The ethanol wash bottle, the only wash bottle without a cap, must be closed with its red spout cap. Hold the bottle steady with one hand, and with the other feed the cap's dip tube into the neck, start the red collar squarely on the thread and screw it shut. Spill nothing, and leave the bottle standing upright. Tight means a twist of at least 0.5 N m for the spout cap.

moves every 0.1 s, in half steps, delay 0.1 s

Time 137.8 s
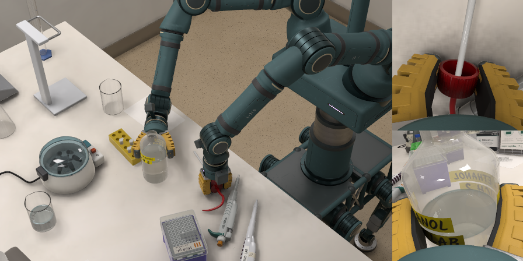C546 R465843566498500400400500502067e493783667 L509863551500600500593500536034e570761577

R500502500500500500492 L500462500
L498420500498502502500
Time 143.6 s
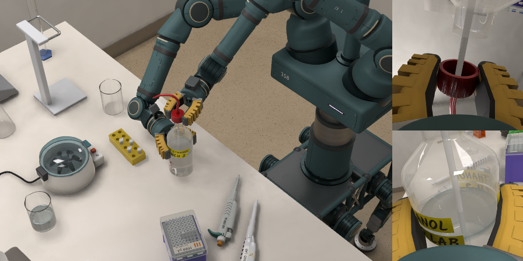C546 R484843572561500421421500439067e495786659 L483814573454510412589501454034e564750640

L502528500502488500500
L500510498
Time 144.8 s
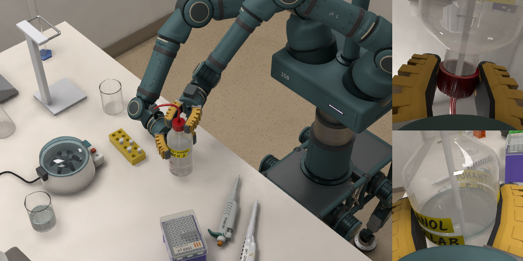C546 R484843572561500421421500439067e495787659 L484821572459511410591501458034e560757639

L500500502500518500500
L500500502500518500500
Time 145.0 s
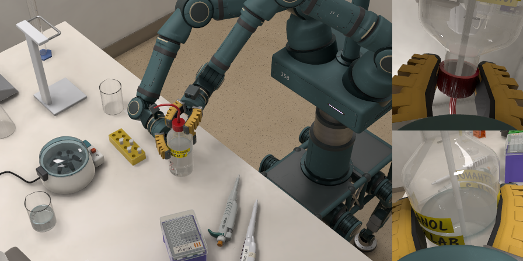C546 R484843572561500421421500439067e495787659 L484821572453511413588501452034e561756640

R500500500 L502500502502516500500
L502500500502516500500e505492506
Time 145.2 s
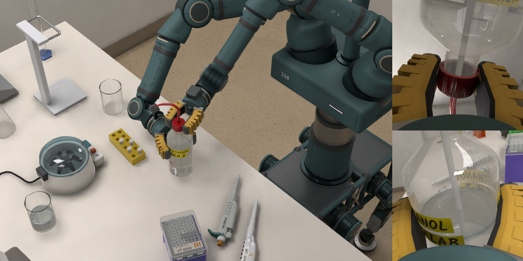C546 R484843572561500421421500439067e495787658 L484821572448511416585501447034e562755640

L502500500500516500500
L500502498498518500500
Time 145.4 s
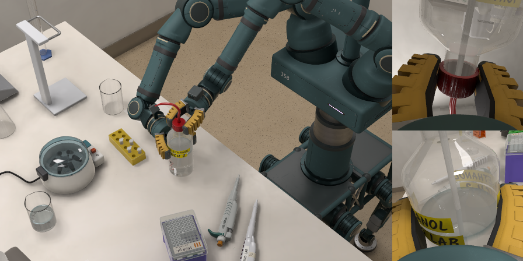C546 R484843572561500421421500439067e495787659 L484821572443512419582501443034e562754640

L498502498500518500500
L498502498500516500500
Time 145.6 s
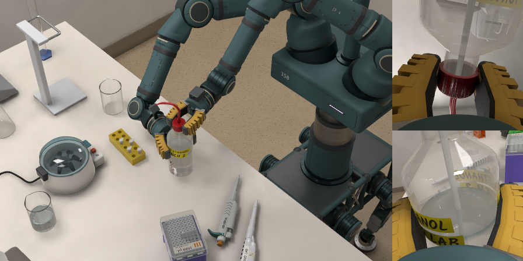C546 R484843572561500421421500439067e495787658 L484821572438511423578501437034e563753640

L500502500500516500500
L500502502500512500500
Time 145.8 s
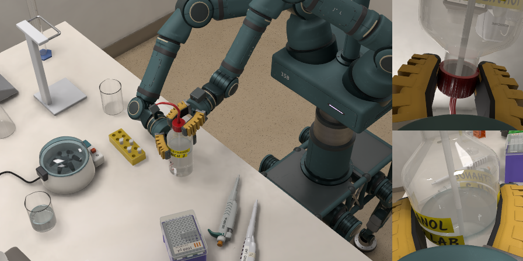C546 R484843572561500421421500439067e495787658 L484821572433511426574501433034e563752639

hold
hold
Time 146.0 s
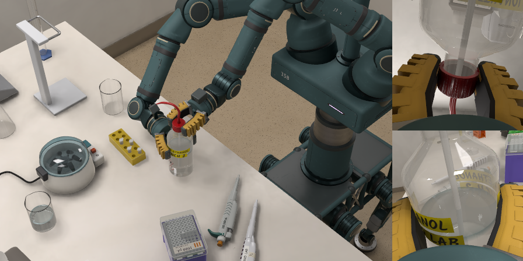C546 R484844572561500421421500439067e495787658 L484821572431512429572501430034e563752638

L500504500500508502500
L500508500500516502500
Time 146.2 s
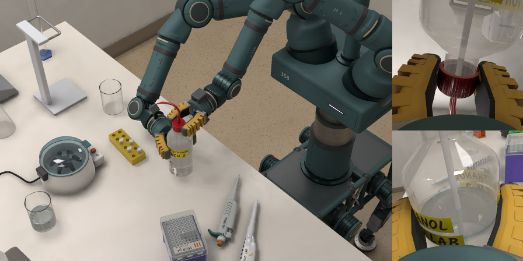C546 R484843572561500421421500439067e495787658 L484821572430511429571501430034e563751638

L500512498500520500500
L500512500500524500500
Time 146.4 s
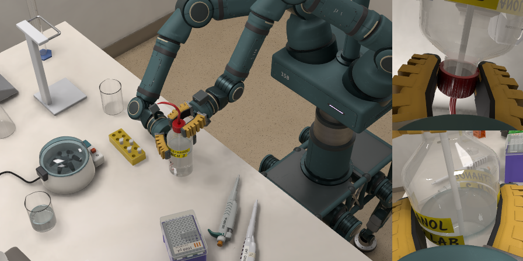C546 R484844572561500421421500439067e495787658 L484822572426511434567502425034e563751636

L500508500500536500500
L500504500500548500500
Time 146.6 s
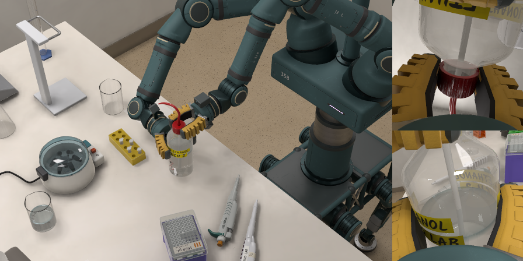C546 R484843572561500421421500439067e495787658 L484824572420511441559501420035e563751633

L500502498500560500500
L500502500500566500500e506492410
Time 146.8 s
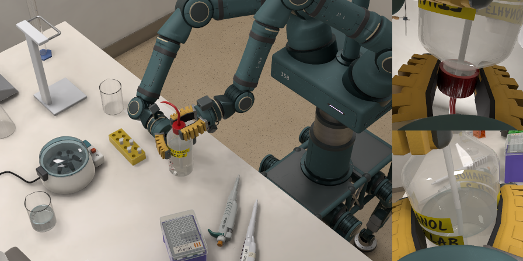C546 R484844572561500421421500439066e495787659 L484824572411511457544501410034e563749627

L500502500502570500500
L498502500502572500500e503514414
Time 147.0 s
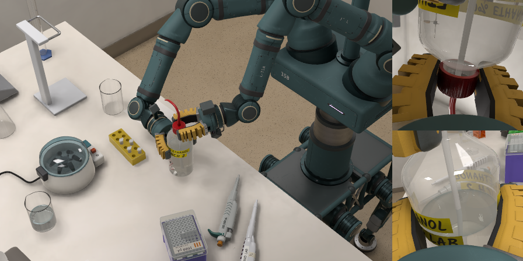C546 R484844572561500421421500439066e495787659 L484824572403511479522501402034e564748618

L500502500502572500500
L500502500500570500500
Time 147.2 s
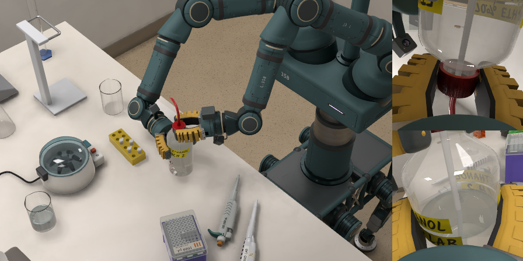C546 R484843572561500421421500439066e495787659 L484824572401511504496501400034e564749609

L500502500500570502500e490544435
L500502500500568500500
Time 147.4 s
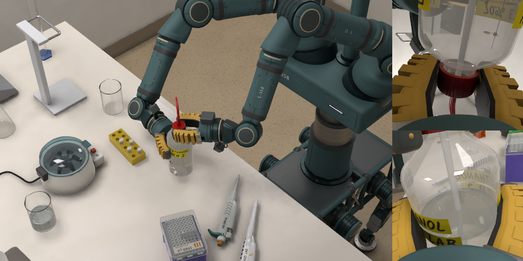C546 R484844572561500421421500439066e495787659 L484824572405511528472501404034e564752601

L500502500500570500500
L500502500500570500500
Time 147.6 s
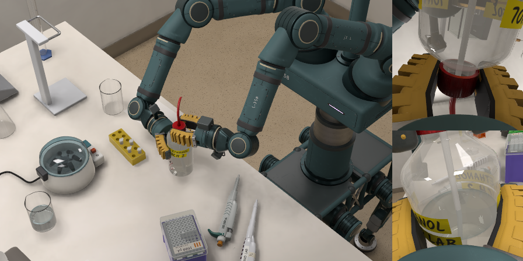C546 R484844572561500421421500439066e495787658 L484824572411511545455501411034e563757595

L500502500502568500500
L500502500500562500500e486590457
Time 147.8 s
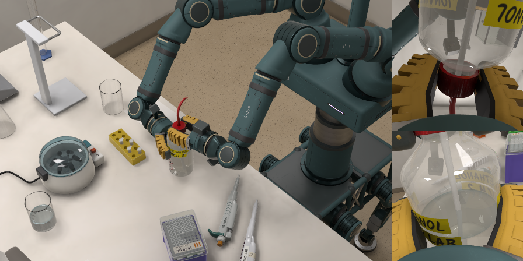C546 R484844572561500421421500439067e495787658 L484824572430511570429501429034e562764589

L500502500500552500500
L500502500500542500500
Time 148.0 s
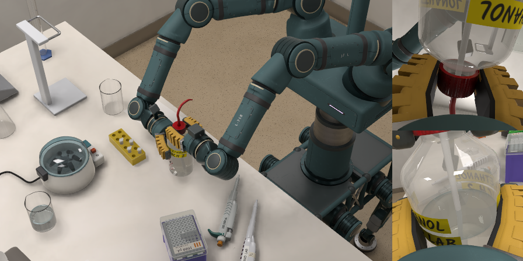C546 R484844572561500421421500439067e495787658 L484824572446511583416501446034e561772585

L500502500502522500500
hold
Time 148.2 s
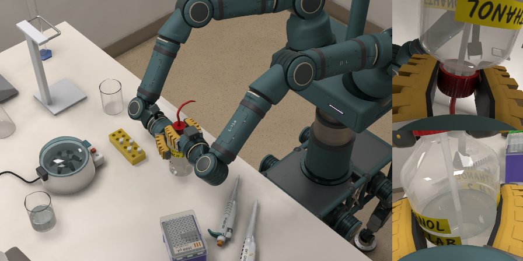C546 R484844572561500421421500439067e495787658 L484824572458511590410501457034e560781581

hold
L500502500500500498521
